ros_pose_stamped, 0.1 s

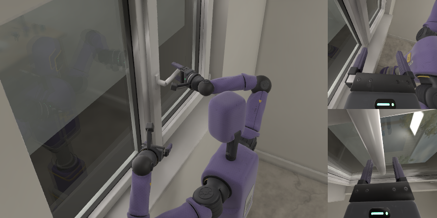R 385 -248 1519, 96 -29 0, 0 1 100, 46. L 250 107 1453, 22 -90 -38, -97 -23 -2, 68. Camera -240 854 2336, 41 -66 -63, -86 -51 -3
right_pose: {position: {x: 0.3855, y: -0.2477, z: 1.5189}, orientation: {x: 0.566, y: 0.423, z: 0.417, w: 0.572}}
right_gripper: {position: 0.0460}
left_pose: {position: {x: 0.2496, y: 0.1067, z: 1.4529}, orientation: {x: 0.648, y: -0.518, z: 0.443, w: 0.339}}
left_gripper: {position: 0.0680}

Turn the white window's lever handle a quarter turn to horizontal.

right_pose: {position: {x: 0.3763, y: -0.2450, z: 1.5183}, orientation: {x: 0.566, y: 0.423, z: 0.417, w: 0.572}}
right_gripper: {position: 0.0680}
left_pose: {position: {x: 0.2497, y: 0.1066, z: 1.4530}, orientation: {x: 0.648, y: -0.519, z: 0.443, w: 0.340}}
